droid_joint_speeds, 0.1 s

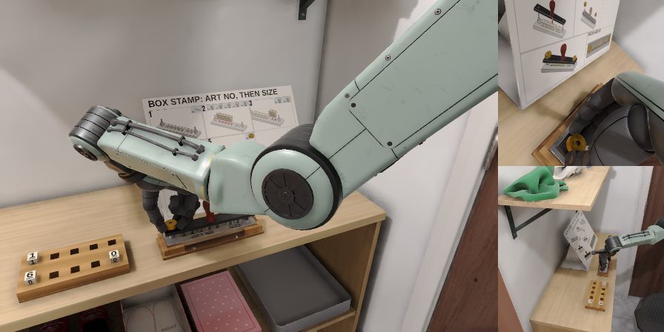R joints -57 31 62 -34 -104 107, 478 409 66, -1 3 -100, 58 -81 -3, 18, tips 19 37 149, 31 75 150, 8 73 149, -13 52 67. Torso joints 736. Camera -139 291 508, 89 -6 -45, -6 -100 3

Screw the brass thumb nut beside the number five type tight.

[0.13, 0.45, -0.76, 0.46, -0.25, 1.22, 0.98, -0.001, -0.002, 0.010, 0.000, 0.000, 0.000, 0.000, 0.000, 0.000, 0.000, 0.000, 0.000, 0.000]
